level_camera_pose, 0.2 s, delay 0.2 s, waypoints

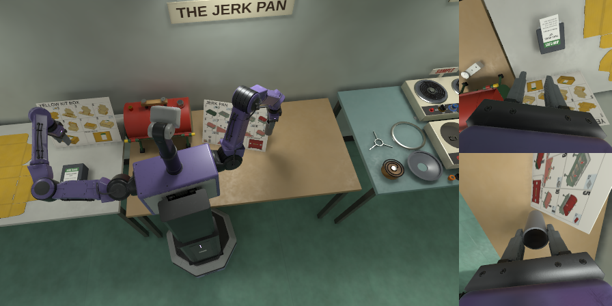R 230 1295 911, 0 100 0, -9 0 100, 46. L -843 1209 740, 0 100 0, -95 0 30, 38. Base. Camera 1591, 0 88 48, 100 0 0
R557824478500600500491500600046 L289802435500600500405500530038 B500500500

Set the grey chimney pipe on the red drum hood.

R557817478500600499490501600036 L289802435500600500405500531038 B500500501
